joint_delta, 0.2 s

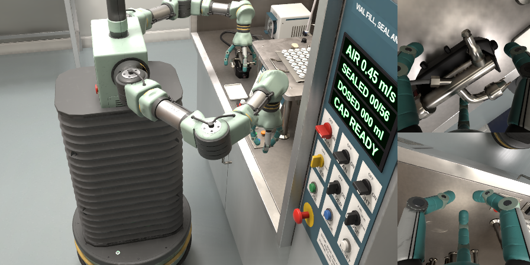R joints 94 65 -83 107 -128 123 106, 449 -371 125, 0 0 -100, 26 96 0, 34, tips 0 -25 147, 22 13 147, -22 12 147. L joints 83 44 -84 72 -112 104 -103, 573 288 39, -6 -26 -96, -12 -96 27, 135, tips 0 75 147, 65 -38 146, -65 -38 146. Torso joints 256. Base. Camera -28 -1459 1093, 18 76 -62, 98 -22 1

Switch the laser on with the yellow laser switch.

R500500500500500500500499i500500500m501500500 L499500501500500499501494t500496500i496502500m504502500 B500500500
